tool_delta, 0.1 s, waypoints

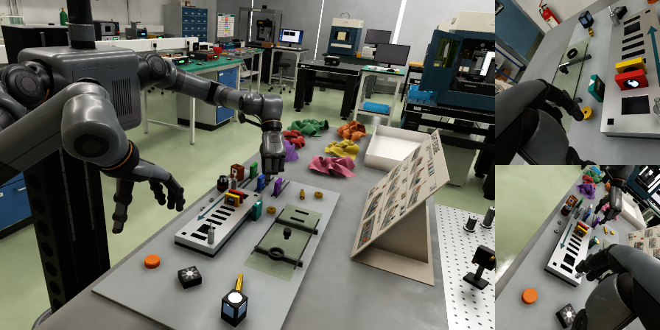R -171 360 562, -1 100 -1, 54 1 84, 96, tips 17 -13 122, 29 106 123, 6 107 125, -18 107 121. L 96 452 963, 1 100 0, -20 0 98, 35, tips 16 -11 123, 27 -81 125, 6 -44 75, -13 -41 67. Base. Camera 545, 3 40 92, 100 -7 0

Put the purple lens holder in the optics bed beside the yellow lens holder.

R500499500499499499500t500500500i500500500m500500500r500500500 L456527509500501548499t500500500i500500500m500500499r500500500 B500500500
